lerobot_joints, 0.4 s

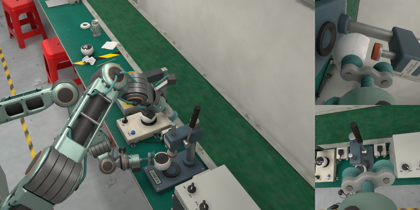R joints 142 14 60 71 65 -24 142, 670 -131 496, 61 9 -79, 16 -99 1, 40. L joints 101 -4 28 91 -15 72 -131, 677 -18 122, 96 -28 -5, 4 -2 100, 0. Torso joints 614. Camera 310 -742 1192, 34 64 -69, 89 -46 1
{"right_j1.pos": 141.9, "right_j2.pos": 13.8, "right_j3.pos": 60.3, "right_j4.pos": 70.6, "right_j5.pos": 64.7, "right_j6.pos": -24.3, "right_j7.pos": 141.6, "right_grip.pos": 100, "left_j1.pos": 101.4, "left_j2.pos": -3.7, "left_j3.pos": 27.9, "left_j4.pos": 90.8, "left_j5.pos": -14.9, "left_j6.pos": 72.3, "left_j7.pos": -131.4, "left_grip.pos": 0, "t1.pos": 613.9}

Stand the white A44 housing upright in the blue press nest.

{"right_j1.pos": 141.9, "right_j2.pos": 13.8, "right_j3.pos": 60.3, "right_j4.pos": 70.6, "right_j5.pos": 64.7, "right_j6.pos": -24.3, "right_j7.pos": 141.6, "right_grip.pos": 100, "left_j1.pos": 98.7, "left_j2.pos": -5.1, "left_j3.pos": 27.3, "left_j4.pos": 84.5, "left_j5.pos": -14.6, "left_j6.pos": 69.8, "left_j7.pos": -130.4, "left_grip.pos": 0, "t1.pos": 613.9}
